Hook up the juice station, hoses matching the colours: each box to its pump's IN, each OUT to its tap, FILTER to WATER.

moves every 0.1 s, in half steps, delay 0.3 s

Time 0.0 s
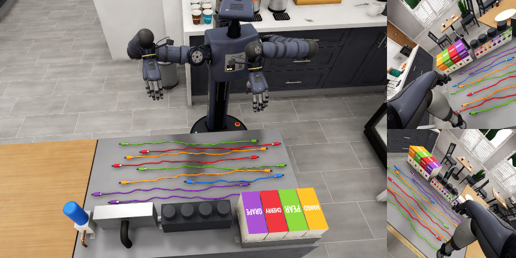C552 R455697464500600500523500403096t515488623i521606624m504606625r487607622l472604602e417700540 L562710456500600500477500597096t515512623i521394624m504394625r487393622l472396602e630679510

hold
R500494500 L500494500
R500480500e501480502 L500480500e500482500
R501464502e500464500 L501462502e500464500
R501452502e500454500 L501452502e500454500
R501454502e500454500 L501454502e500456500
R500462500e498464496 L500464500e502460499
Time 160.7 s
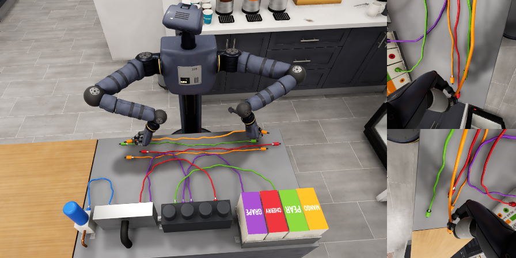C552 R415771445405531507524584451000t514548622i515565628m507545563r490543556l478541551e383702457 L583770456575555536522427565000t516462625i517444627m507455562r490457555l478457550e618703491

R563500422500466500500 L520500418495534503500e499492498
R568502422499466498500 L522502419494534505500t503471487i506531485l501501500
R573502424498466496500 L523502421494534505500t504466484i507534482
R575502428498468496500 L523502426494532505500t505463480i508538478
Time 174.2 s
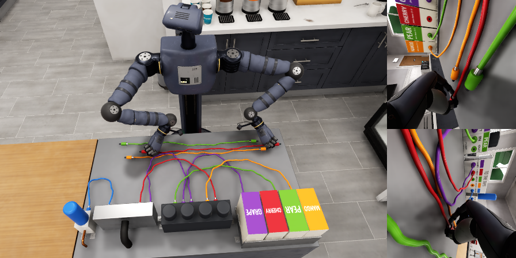C552 R430795442429571502498500400004t515534625i516561625m506544575r490541566l479539560e398718448 L604795454571571504494500600003t515466625i516440625m506457574r490459566l478461560e626715513

Ri501493498 Li501507498m500500497
R500500500t500506498m500500497r500500498l501501498 Lt500492498i501507498m500500497r500500498l500500498
Rt501508497i501493498m500500498r500500498 L500498500t500491497i501508497m500500497r500500498l500500498
R500494500504500500500t501509497i501492498m500500498r500500498l500501498 L500494500t501490497i502510497r500499498
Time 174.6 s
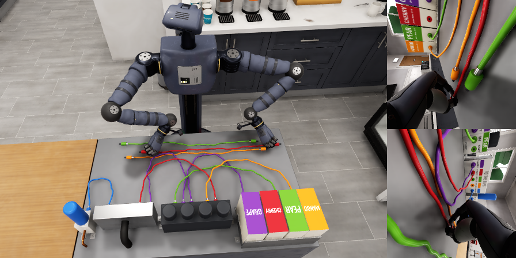C552 R430795442429571502498500400000t515537624i516558625m506544573r490541565l478539558e398718448 L604795454571571504494500600000t515463624i516442625m506457573r490459564l479460558e626715513

R500486500511500499500t501510497i502491497m500500498r500501498 L502486499503498501500t501489496i502511496m500500498r500499498l500499498
R499478498518500501500t501511496i502490496m500500498r500501498l500500498 L500478500504498500500t501488496i502512496m500500498r500499498
R499476498522498501500t501513496i502489496m500500498 L498476501506500499500t501487495i502513495m500500498
R499482498515500500500t501514495i502488495m500500498r499500498 L498484501504502500500t501486495i502514495m500500498r500500499l500500499
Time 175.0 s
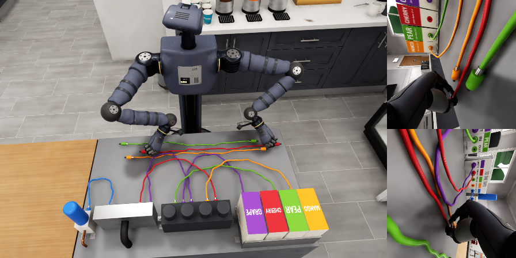C552 R430794442429570503498503400000t515537624i516557625m506544570r490541562l479540556e398718448 L604794454571571504494500600000t515462624i516442625m506456570r490459562l479460556e626715513

Lt501484494i502515494r500500499
Rt501516494i502486494m500500498l500501499
Ri502485494r500501499 Lt502482493i503517493m500500499r499499498l500500499
R500498500502500499500t501517493i502484493r500501498l500501499 L502496499
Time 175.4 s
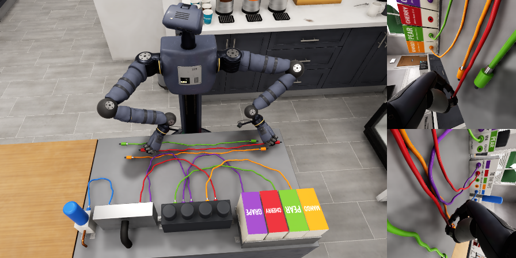C552 R430790442429570511498514401000t516538624i517557624m506544568r490541560l479540555e395713449 L604790454570571507494496600000t516462624i516443625m506456567r490459560l478459554e626714515

R499486498515498500500t501519493i502483493m500500499l501500499e495478503 L501484502504500500500t502480492i504519492m500499498l500499498
R497472499530498499500t502520492i503482492m500501498l501500498e487462506 L501472502509500500500t502479491i504520491m500499498r500499498
R497468499538498500500i504481492r500501498 L501466502512502501500m500499497
R500470500538496500500m500501498l500501499 L501468502512502501500t501480492l500500499
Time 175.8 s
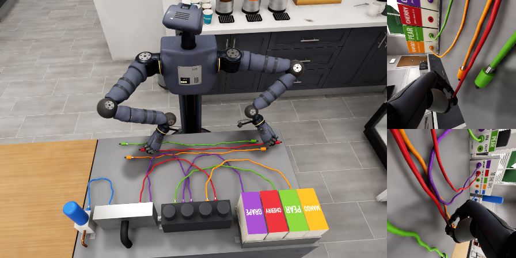C552 R430790442429570513498516401000t516538624i516557624m506544566r490542558l478541553e395713449 L604789454570571507494496600000t516462624i516443625m506456566r490458558l478459553e626713516

R500474500537496498500t501519492i501482492l500501499 L500472504513502500500t502481492i500519492r500500499
R501476502537496498500 L500476504515502500500
R500482504538496500500t502517493i495484493m500500499r500500499 L498480505518502501500
R498486505538496500500i498482492 L499484507520504500500
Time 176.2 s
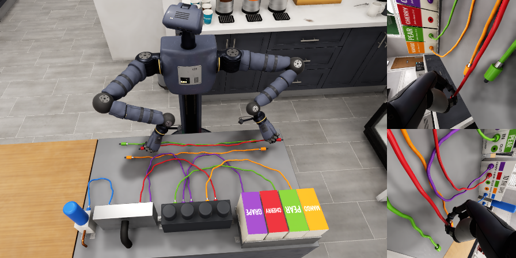C552 R430783443428564529501542409000t516540623i525556625m506545564r490543557l478542552e392706450 L604783454570570512495488599000t515461624i519443625m506455563r490457557l478459552e627712519

R498490510536494501500 L499488512524504500500
R500492515534492502500 L500490513529504500500
R502488519523488503500 L499486516531508501500
R504482518512484503500 L498482514530512499500
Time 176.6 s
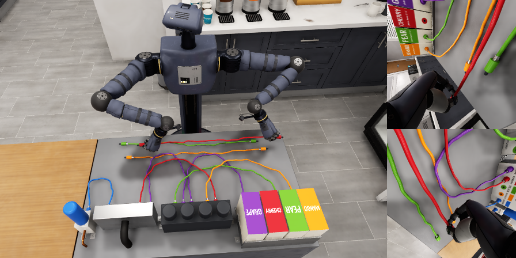C552 R430779444427554543503565424000t512540623i516558625m506545563r490543556l478542551e391704451 L604779456570568520497474597000t516461624i520443625m506455563r490457556l478459551e627710519

R506478513502476504500e511478495 L495480509523520494500t502479491i500521490
R510480507496468506500 L495480503515526489500t501481493i499519492
R512484501493464508500 L495486498509530487500
R513488499493464508500 L495490494505530487500
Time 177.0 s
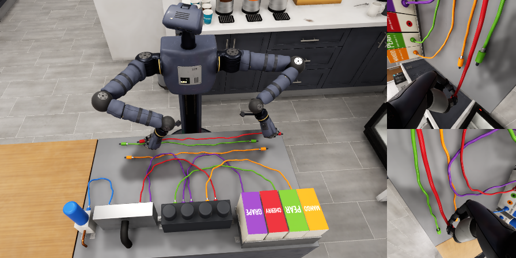C552 R430776448422546542509576435000t512540623i516558625m506545563r490543556l478542551e392703450 L604775460573562529504454589000t516461624i520443625m506455563r490457556l478459551e627709518

R513490494493464508500 L496492491503532488500t504481492
R514492491490464507500 L493492490501532488500
R515494489491464504500 L494494487499532489500
R516494486491464504500 L494496483500532491500
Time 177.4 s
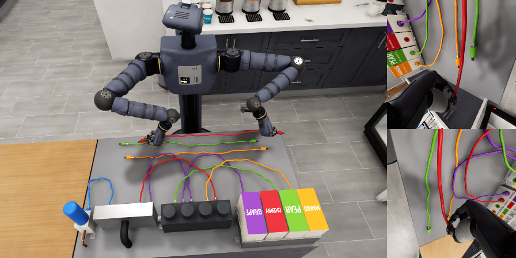C552 R432772447411543518522573435000t513540623i516558625m506545563r490543556l478542551e397699448 L603772458583553516518447583000t513461624i516442625m506455563r490457556l478459551e627709518

R518494481492464502500 L494496478501534493500
R522494477492464497500 L495496474500534496500
R525496469491464495500e505484502 L493496466501534497500
R529498462491464495500e507480501 L492496459501534497500
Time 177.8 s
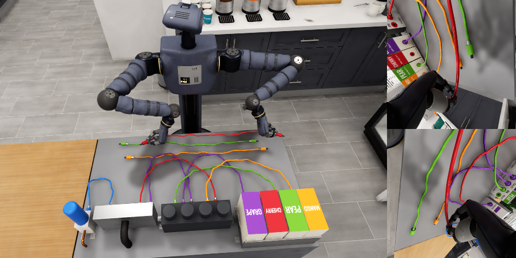C552 R436771443409540491537570438000t513540623i516557625m506545563r490543556l478542551e401697447 L602771454588547495533445577000t513461624i516443625m506455563r490457556l478459551e627709520

R534498455492464493500 L491498451500536500500
R540498448494464492500t505519492i504480491 L490500445500536500500t504479491i504522491
R543500445493466490500t505523490i505476489 L488500441500536500500
R547500441493466490500t506527487i506472486 L486500436498536501500t504480492i504520492l501499499
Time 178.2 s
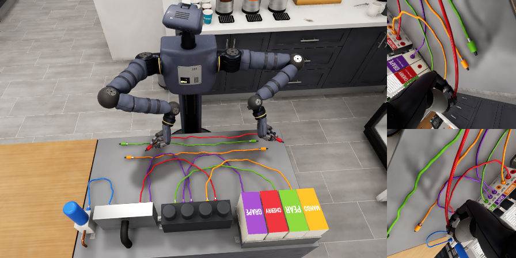C552 R442770435416541465554565446000t513540623i516557625m506545563r490543556l478542551e403694446 L600770445585545473550443566000t513461624i516443625m506455563r490457556l478459551e627710523

R551500439493464490500t506531484i506469483 L485502434499536503500t504476490i504523489
R555502437494464487500t507535481i507466480 L485502434499536503500t503472487i501528486
R556502439496464486500t508538477i508462476e497498503 L486502436497536503500t504469484i499531483
R556502441497464488500i508462476 L484500437497536503500t508466481i506535479e498492477
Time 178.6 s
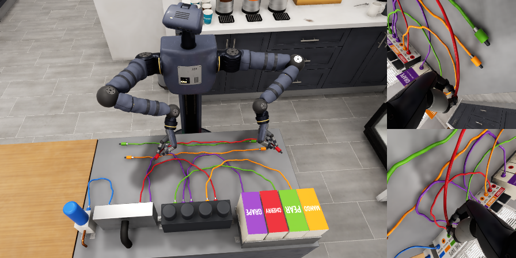C552 R453770422431544443570558459000t513540623i516557625m506545562r490543556l478542551e402693447 L597770431575545452566444550000t515461624i523444626m506455563r490457556l478458551e627709522

R561500446497464488500e502496499 L481500440498536505500t508462478i507538476e496488473
R564502448498464486500e497510499 L481502445498536505500t509461476i508539474
R566502452498464486500e499512498 L481502449500536504500
R567500454499464487500 L480502452501536506500t509468483i507534480m500500499r500499499
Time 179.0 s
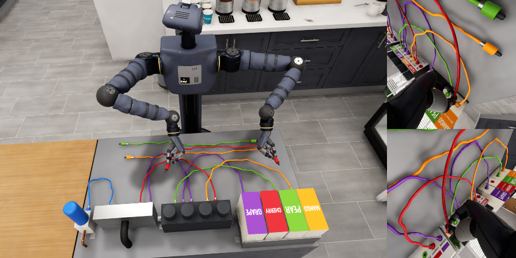C552 R466770409452547426583551478000t512542622i516557625m506545562r490543556l478542551e402692447 L593770417559546434578446532000t512460623i517443625m506455563r490457556l478458551e627709517

R571500458500464487500 L479500455500536509500t508476489i505527486m500499498r500499498l500500499
R574500464500464487500 L480500456500534509500t507483494i503519492
R577500467502464486500 L477498460504532509500t509487494i502511494m500500499r500500499
R580500468504466485500 L473498462507530510500t506510505i497488506m500503512r500503511l501503509
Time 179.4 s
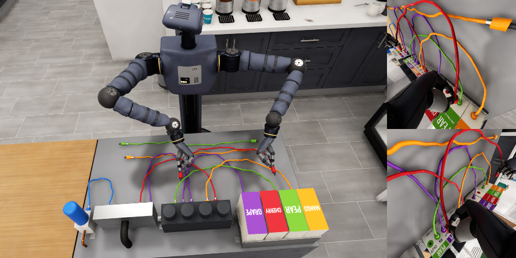C552 R481771398477549416590543500000t511543622i516557625m506545562r490543556l478542551e403694446 L588771405538548421586450510000t509453621i517450623m506455562r490457556l478458550e625707510

R553500480 L480498476506518508500t506508506i497490506m500503513l501503510
Lt506508505i498492505r500502509
Rt508532482i507465479 Lt508501501i500499500
Rt507525488i505471485m500500499r500501499l500500499 Lt509487495i502513494m500500498r500500498l500500498
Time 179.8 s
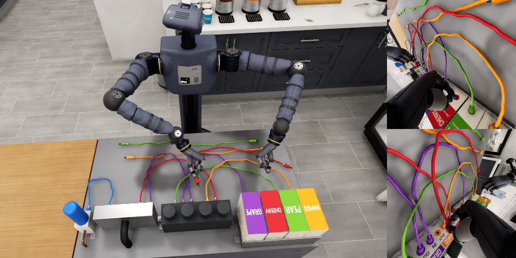C552 R498771391503551414591534523000t511543622i516557625m506545562r490543556l478542551e409696444 L583771396516552416589456490000t508450620i518454622m506457567r490459560l479460554e623705502

Rt506518493i503478491r500501498 Lt507494498i501505498m500500497r500500497l501500497
Rt506515494i503481492r500501499 Lt506503502i499497502m500500497r500500497
Rt506516494i502480492 Lt506503502i500496502m500500497r500500497l501499498
Rm500500501r500500501 Lt506504501i501495502l500500498
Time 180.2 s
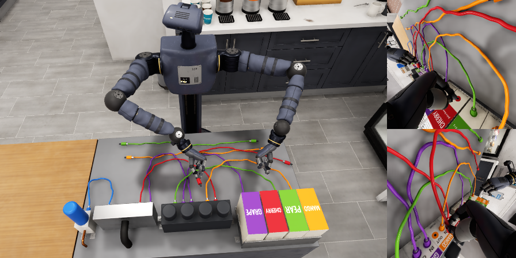C552 R499771391503551414591534523000t511543622i517557625m506545562r490543555l478542550e410696444 L582771397515553416589457489000t508450621i519457623m506457573r490460564l479461558e623706501

Lt505510502i500489503m500501500r500500501l500500501
Rt505516493i502483492l500500501 Lt504520502i499481503m500500502r500500503
Rt506521490i503479489 Lt504524502i499476502m500500505r500500504l500500503
Rt504499503i499500502m500498512r500497510l501497509 Li498482500r500500502
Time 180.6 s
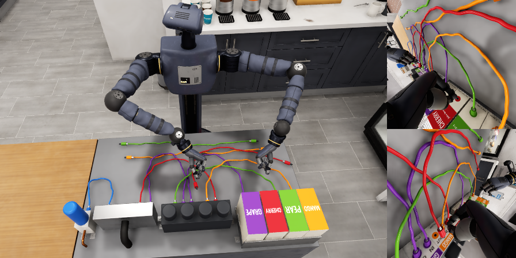C552 R499771391503551414591534523000t512545622i518551624m506545562r490544555l478542550e410696444 L583771396515553416589457489000t509452621i519454624m506456570r490460561l479460555e623706501

Rt504498503l501497509 Lt501508500i498492499m500500502r500500502l500500502
Rt505498501i500499500r500498508 Lt501502501
Rt505519492i503480491m500501501r500500501l500500501 Li499500500
Rt506526489i505475488m500500497r500500497l501500497 Lt501498501i499502500
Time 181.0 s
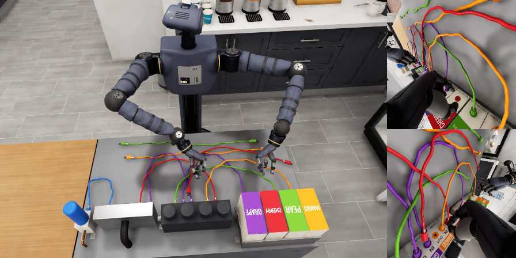C552 R499771391503551414591534523000t511543624i517553626m506543569r490541561l478540555e410696444 L583771396515553417589457489016t513475623i517431626m506457574r490460565l479461558e623706501

Rt504517494i502485494l501501497 L502500504500496500500t501495500i499506500
Rt504505498i500495498m500500497r500500497l501501497 L506498508502490499500t501494500i499507499
Rt505501499i500498499m500500497r500500497l501501498 L510496513502484499500t501495500
Rt504501499i499498499m500500497l500500498 L515496517503478501500t502492498i501508497m500500499r500500499
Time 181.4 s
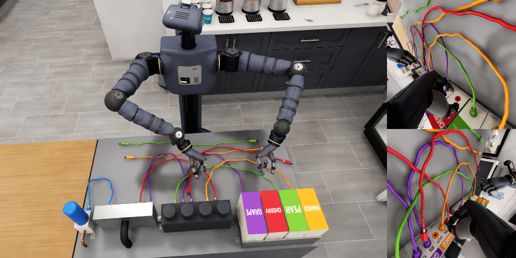C552 R499771391503551414591534523000t510545623i518550625m506543572r490541563l479539557e410696444 L583771397516553417590457489016t514475624i516432626m506457574r490460566l479461559e623706501

Ri500498499m500500497r500501498l500501498 L520496524503470503500t501500500i500500501m500499500r499500500
Rt503503499m500501498l500500499 L523496527503464505500t501493498i501506498m500500499r500500499
Rm500501500 L524496528503462507500t502482493i503517493m500500497r500499498l500500498
Rm500500501r499500501l500500501 L525496530502462510500t500502501i500498501m500500501r500500501l500501500
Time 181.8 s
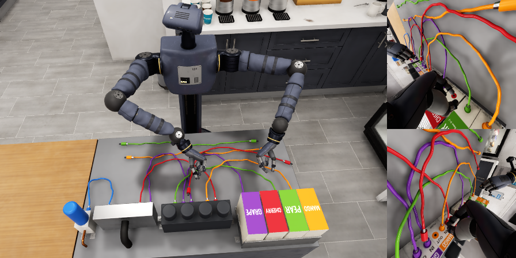C552 R499771391503551414591534523000t512542624i518551625m506543568r490541560l479540554e410696444 L586771400526554420590457501003t515467623i516441624m506457574r490460566l479461559e623704503

Rl500500501 L527498529501462511500t499508503i498491503r500500501l500500501
L526500532501462511500m500500502
L526498532500464513500
Ri501498500 L526498532500464513500
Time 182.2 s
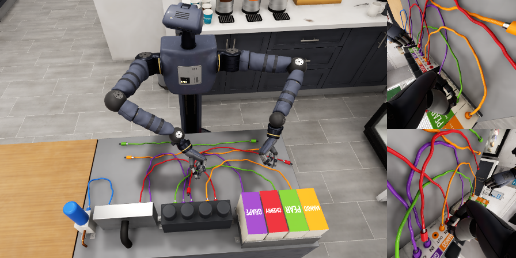C552 R499771391503551414591534523000t512542623i518552625m506544568r490541560l479540554e410696444 L591770406544558431589462525000t516462623i517444624m506456573r490460565l479461559e625705509

L526500532499464512500
Rt502502499 L526502532497464512500
Ri500498499 L527504534495462513500
L528504531495462513500
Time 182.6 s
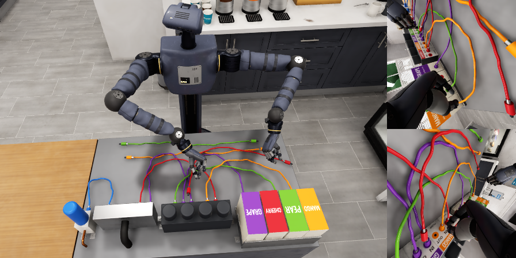C552 R499771391503551414591534523000t512542623i518552626m506544568r490541560l478540555e410696444 L598770414555562444582470548006t515468625i515438625m506456574r490460566l478461560e627707517

L529510529494464511500
L528514527494464511500
Rt502503499 L527522525492464512500
L529530520490464511500
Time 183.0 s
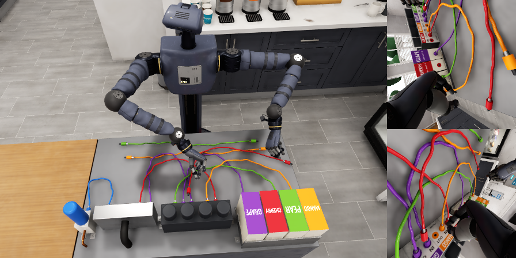C552 R499771391503551414591534523000t512542623i519551625m506544568r490541560l478540555e410696444 L604771421562566458569479570006t515468625i515438625m506456574r490460566l478461560e627709523

L525540515490470511500
L519546509487476510500
L513542505488484508500
L508534503490492507500
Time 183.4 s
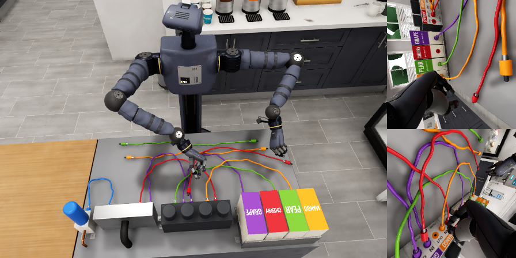C552 R499771391503551414591534523000t512542623i519552625m506544568r490541560l478540555e410696444 L610776426566569471550489586006t515468625i515438625m506456574r490460566l478461560e627710526

L503520501494496505500
L500508500
hold
hold
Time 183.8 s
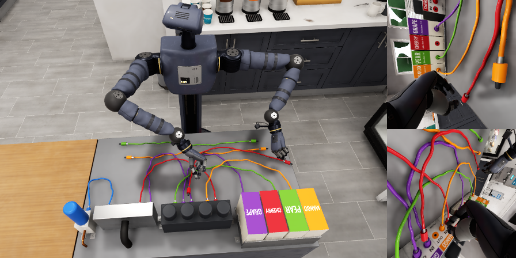C552 R499771391503551414591534523000t512542623i519552625m506544568r490541560l478540555e410696444 L613785427565571472541499591006t515468625i515438625m506456574r490460566l478461560e627711524

hold
hold
Rt502502499 L497498499
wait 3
L501512502500502500500
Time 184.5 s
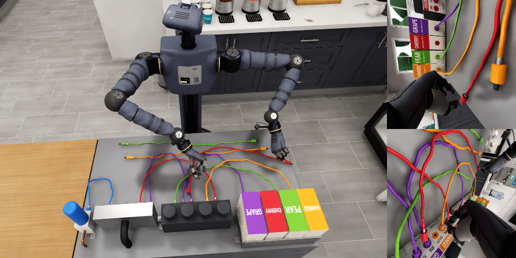C552 R499771391503551414591534523000t512542623i519552625m506544568r490541560l478540555e410696444 L613785427565571472541500591006t515468625i515438625m506456574r490460566l478461560e627711523

L503526503
L503536503500502500500
L503540501
L503532501
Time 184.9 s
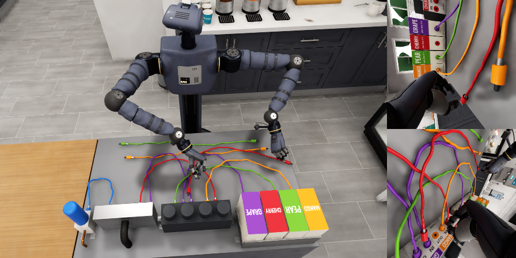C552 R499771391503551414591534523000t512542623i519551625m506544568r490541560l478540555e410696444 L612786427564571471541500591006t515468625i515438625m506456574r490460566l478461560e627711523

L502520499
hold
L500502500
hold
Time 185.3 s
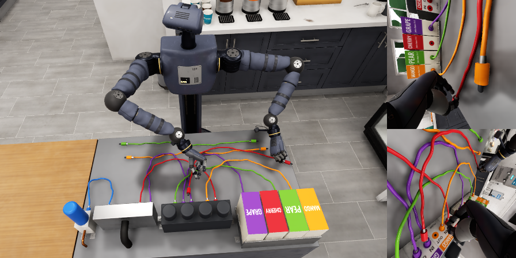C552 R499771391503551414591534523000t512542623i519551625m506544568r490541560l478540555e410696444 L613793427564571471542500591006t515468625i515438625m506456574r490460566l478461560e627712520

hold
Lt500493500i500504500
hold
Lt500494500i501504500
L500500500t500496500i501505500
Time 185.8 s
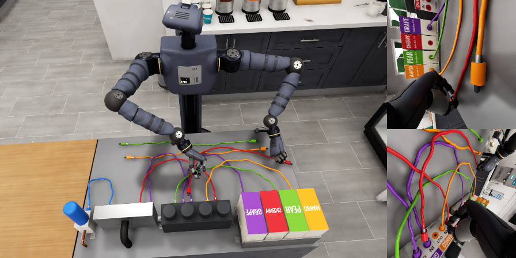C552 R499771391503551414591534523000t512542623i519551625m506544568r490541560l478540555e410696444 L613795427564571471542500591006t515468625i515438625m506456574r490460566l478461560e627712519

Lt501489496i502510497l500500499
Lt504467484i506531484m500500497r500500497l500500498
Lt508451468i511545467l501500497
Lt509448462i512548462m500500497r500500497
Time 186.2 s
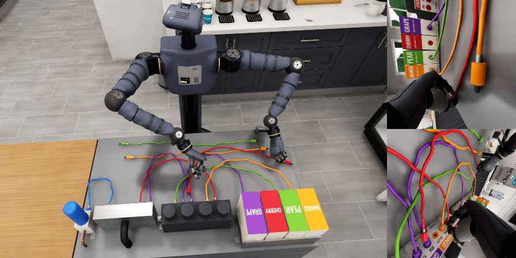C552 R499771391503551414591534523000t512542623i519551625m506544568r490541560l478540555e410696444 L613795427564571471542500591000t515463625i516442626m506456574r490460566l478461560e627712519

Lt509448463m500500497r500500497l501499497
Rt502503500 Lm500500497r500500497
Lm500500497r500500497l500500498
Lt509452464m500500497r500500497l500500498
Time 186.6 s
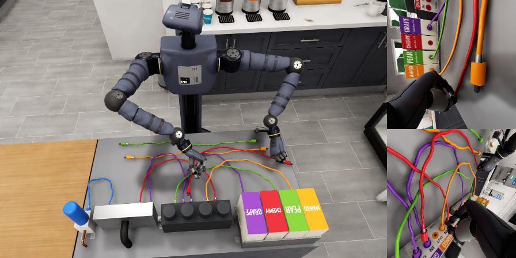C552 R499771391503551414591534523000t512542623i519551625m506544568r490541560l478540555e410696444 L613795427564571471542500591000t515459624i516441625m506456571r490460563l479461557e627712519

Rt502503499 L500494500501502497500m500500497l500500498
R499500503 L500486500506502495500m500500497r500499498l500499498
R499502507 L497476499511504490500m500500497r500499498l500499498
R500504513499502498500 L496468500514506487500m500500497
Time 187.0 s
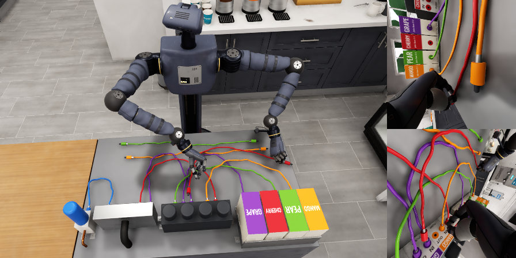C552 R499771391503551414591534523000t512542623i519552625m506544568r490541560l478540555e410696444 L613795427564571471542499591000t515457624i515439625m507456567r490460559l479460554e627712519

R499504512 L498472501512506488500m500499498r500499499l500499499
R498502505498502501500 L498486501507504492500
L500496500r499498499
R501500502500500500500
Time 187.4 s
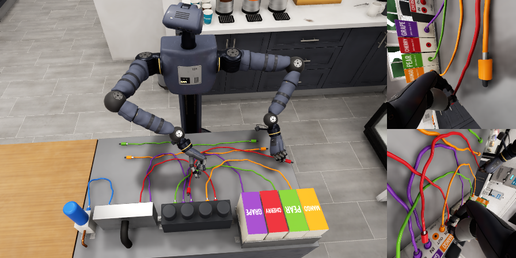C552 R499772393503551414592533523000t512542623i519552625m506544568r490541560l478540555e409697444 L613789427568568474545489589000t515457624i515439625m507456563r490459557l478459552e627711520

hold
hold
Rt502502499
R500500500t502497500i500503501m500500502r500500501l500500501
